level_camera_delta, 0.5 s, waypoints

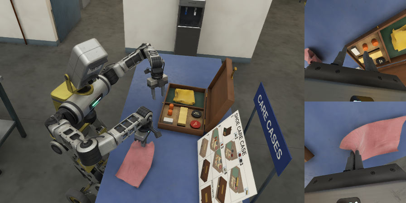R -13 948 742, 0 100 -1, -42 -1 -91, 3. L 64 874 1036, 10 98 -17, 86 0 51, 50. Base. Camera 1037, 2 66 75, 100 -3 0

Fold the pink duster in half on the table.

R487477471500500500497 L500500500 B500500500
